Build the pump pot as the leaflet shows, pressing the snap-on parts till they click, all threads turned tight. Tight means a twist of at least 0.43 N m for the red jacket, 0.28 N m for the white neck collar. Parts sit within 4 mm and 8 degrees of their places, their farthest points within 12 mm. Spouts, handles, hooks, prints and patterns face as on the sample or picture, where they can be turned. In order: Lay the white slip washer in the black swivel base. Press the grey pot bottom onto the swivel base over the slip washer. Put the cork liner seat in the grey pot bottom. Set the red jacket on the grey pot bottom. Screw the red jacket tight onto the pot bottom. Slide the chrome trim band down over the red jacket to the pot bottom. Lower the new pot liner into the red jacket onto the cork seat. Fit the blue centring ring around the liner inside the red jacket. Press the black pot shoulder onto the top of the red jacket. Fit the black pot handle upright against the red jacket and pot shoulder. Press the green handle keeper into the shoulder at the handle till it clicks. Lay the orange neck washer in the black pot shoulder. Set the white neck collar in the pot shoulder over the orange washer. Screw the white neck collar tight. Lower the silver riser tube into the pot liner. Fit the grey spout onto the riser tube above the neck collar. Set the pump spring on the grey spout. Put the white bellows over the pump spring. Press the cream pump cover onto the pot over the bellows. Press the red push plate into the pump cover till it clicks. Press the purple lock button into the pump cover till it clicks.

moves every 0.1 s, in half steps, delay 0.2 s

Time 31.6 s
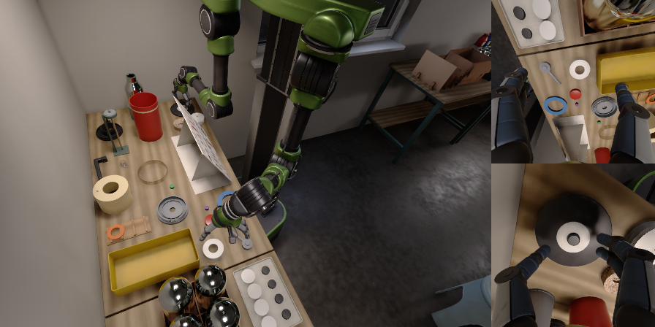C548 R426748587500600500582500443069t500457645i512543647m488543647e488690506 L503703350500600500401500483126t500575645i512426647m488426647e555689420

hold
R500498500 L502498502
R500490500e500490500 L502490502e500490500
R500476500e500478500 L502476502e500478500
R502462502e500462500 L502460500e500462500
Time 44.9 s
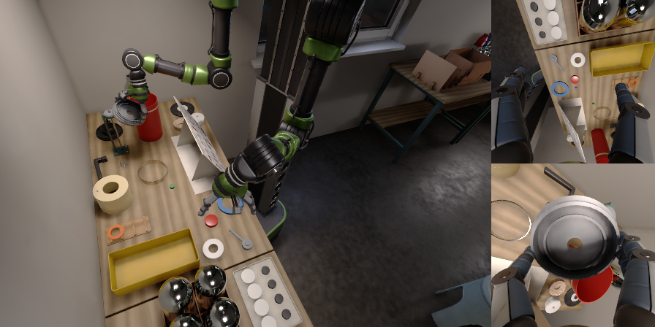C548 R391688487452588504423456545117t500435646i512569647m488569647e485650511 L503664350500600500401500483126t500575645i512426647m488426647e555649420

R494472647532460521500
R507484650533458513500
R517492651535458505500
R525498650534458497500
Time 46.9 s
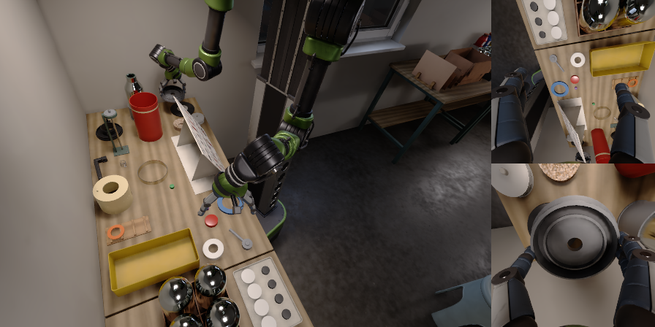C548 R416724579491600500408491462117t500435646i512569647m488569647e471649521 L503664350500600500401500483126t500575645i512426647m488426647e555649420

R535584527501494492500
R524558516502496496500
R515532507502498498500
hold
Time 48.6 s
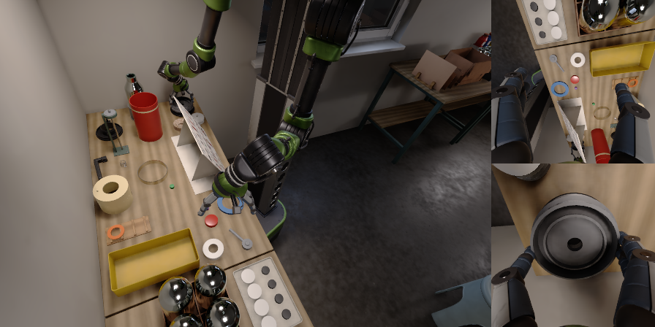C548 R426748587500600500410500457117t500435646i512569647m488569647e464646530 L503664350500600500401500483126t500575645i512426647m488426647e555649420

R502514502
R504514500
R504512500
R502508500
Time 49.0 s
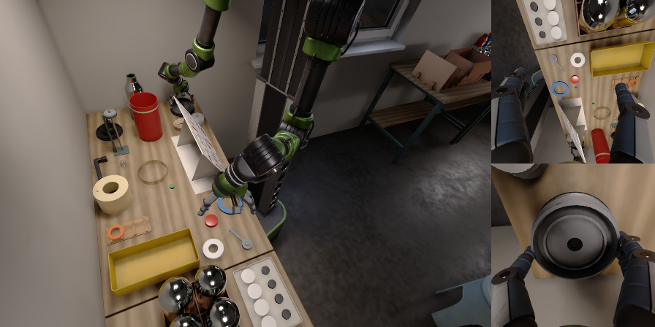C548 R426750587500600500410500457117t500435646i512569647m488569647e462645531 L503664350500600500401500483126t500575645i512426647m488426647e555649420

hold
hold
hold
R502504500
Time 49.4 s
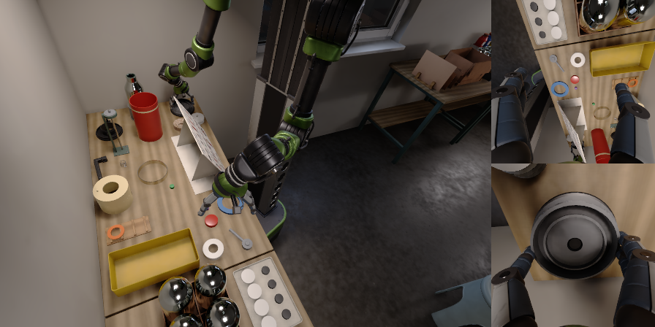C548 R427751587500600500410500457117t500435646i512569647m488569647e461645532 L503664350500600500401500483126t500575645i512426647m488426647e555649420

R502508500
R502512500
R502514500
hold
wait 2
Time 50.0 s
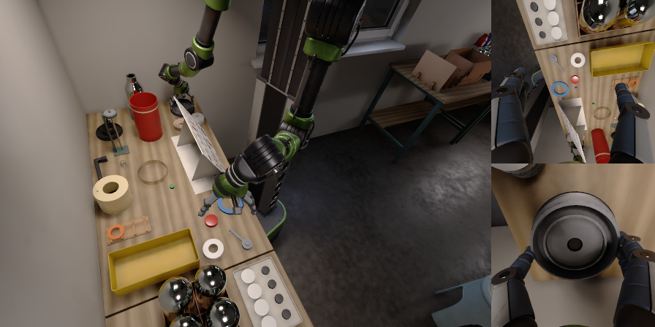C548 R426752587500600500410500457117t500435646i512569647m488569647e461645533 L503664350500600500401500483126t500575645i512426647m488426647e555649420

hold
R502516500
R502518500
R502522500
R502524500
hold
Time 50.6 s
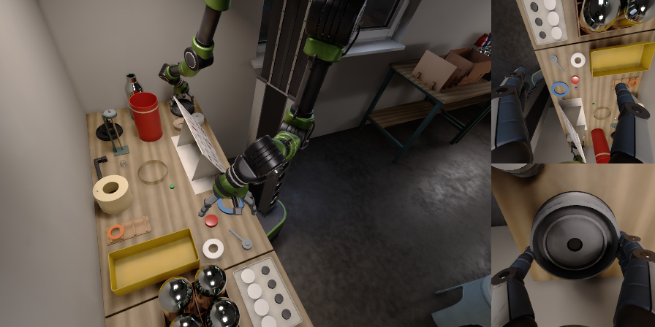C548 R426752587499600500410500457117t500435646i512569647m488569647e461645533 L504664350500600500401500483126t500575645i512426647m488426647e555649420

hold
hold
hold
R502510500500500498500t500522503i500482504m500482504
R502500500500500500500t500500501i500500501m500500501
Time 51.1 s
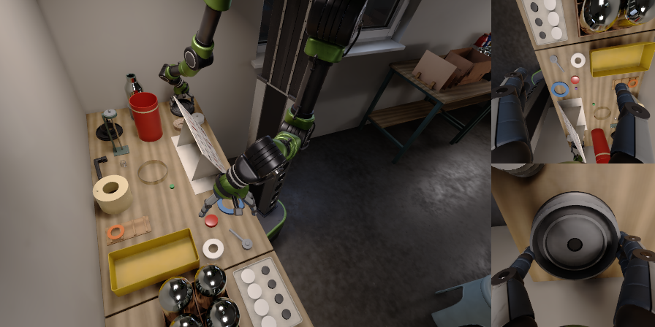C548 R426752587499600500410499457117t500435646i512569647m488569647e460644533 L504664349500600500401500483126t500575645i512426647m488426647e555649420

R502498500t500499500i500501500m500501500
Rt500498500i500502500m500502500
Rt500497500i500503500m500503500
R502494500t500490499i500507497m500507497
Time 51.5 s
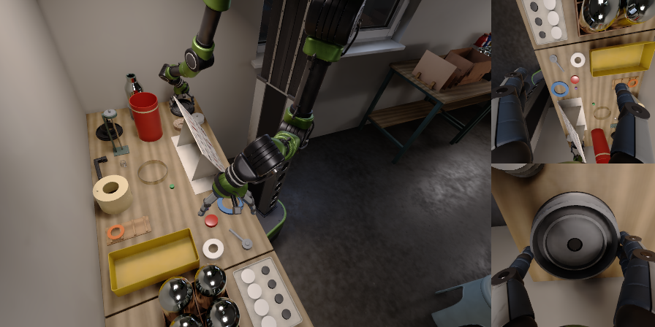C548 R426752587499600500410499457122t500432645i512572646m488572646e462645532 L503664350500600500401500483126t500575645i512426647m488426647e555649420

R502476500t500490499m500506498
R502458500t500493499i500502499m500502499
R504448500t500499500i500499501m500499501
R504448500
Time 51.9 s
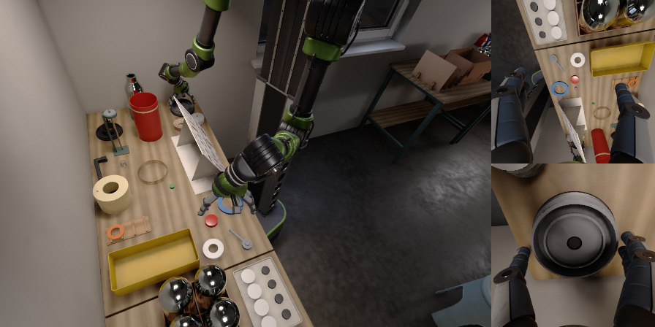C548 R426751587499600500410499457126t500424645i512577645m488577645e462645531 L503663350500600500401500483126t500575645i512426647m488426647e555649420

R504464500
R502480502
hold
hold
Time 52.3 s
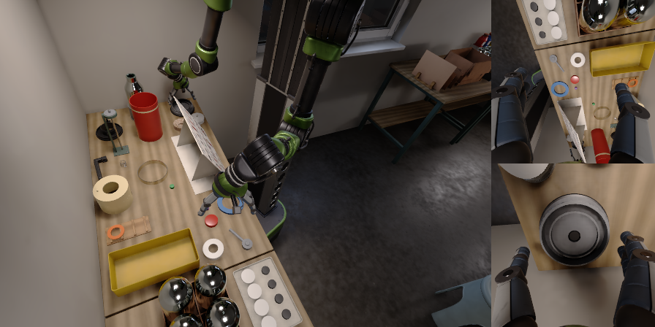C548 R427743587499600500410499457126t500423645i512576646m488576646e467647527 L503664350500600500401500483126t500575645i512426647m488426647e555649420

hold
R503494472500514498500t500509501i500491501m500491501
R506488441500528496500t500513501i500487501m500487501
R509486405499546494500t500512501m500488501
R511488384500554496500t500511500i500489500m500490500
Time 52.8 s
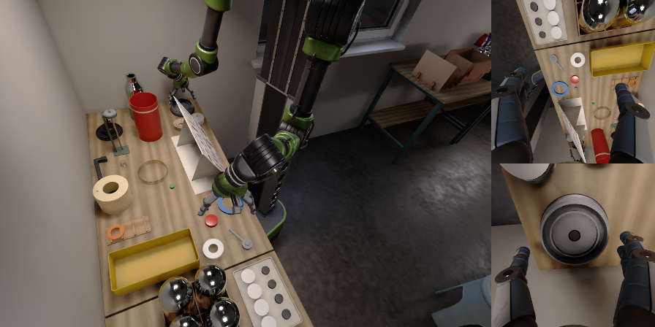C548 R427742587500600500409500458126t500425645i512574646m488574646e467647527 L503663350500600500401500483126t500575645i512426647m488426647e555649420

R511494370500560496500t500509501i500493501m500493501
R515502368498562498500t500501500i500498500m500499500
R516512378498560500500t500506501i500495501m500495501
R520522394498556502500t500520501i500484501m500484501
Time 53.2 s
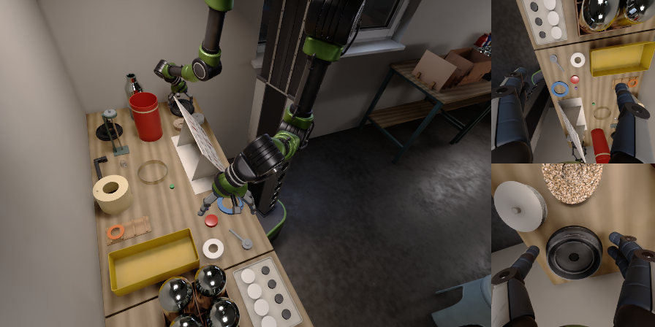C548 R428740569502600501401502485103t500440646i512560647m488560647e472649520 L503664350500600500401500483126t500575645i512426647m488426647e555649420

R516526418500548504500t500503500i500498500m500498500
R514526440500538504500t500515499i500488500m500489500
R509518465t500488498i500508498m500508498
R504510483498512502500i500507499
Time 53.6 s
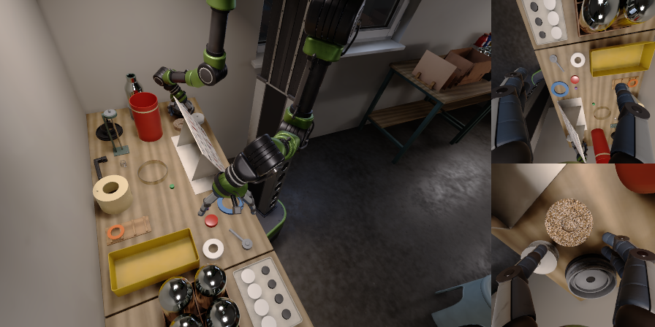C548 R430743551502600500401502517080t500452647i512550648m488550648e479650514 L503664350500600500401500483126t500575645i512426647m488426647e555649420

hold
hold
R502500502
Rm500501500
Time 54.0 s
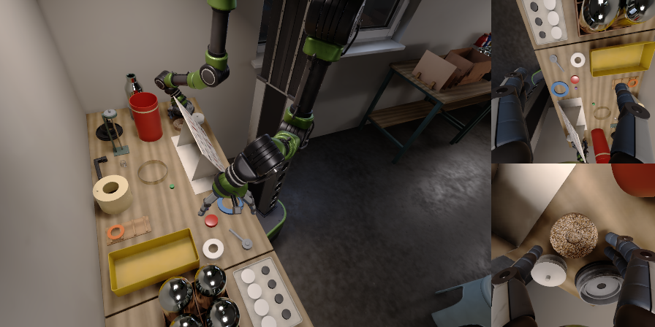C548 R431745547500600500404500527094t500444646i512555647m488555647e480650513 L503664350500600500401500483126t500575645i512426647m488426647e555649420

R502510502
R500528502
R500540502
R500542502
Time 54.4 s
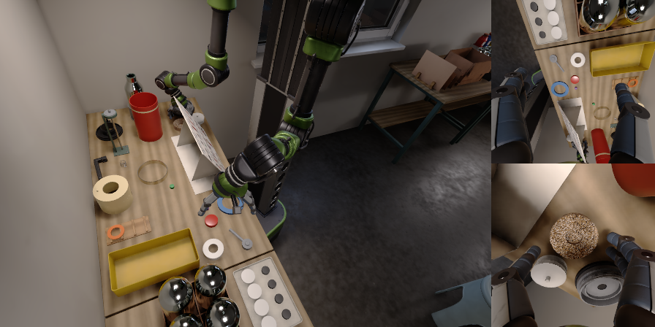C548 R431746547500600500404500527100t500441645i512558647m488558646e480650513 L503664350500600500401500483126t500575645i512426647m488426647e555649420

R502532500
R502520500
hold
hold
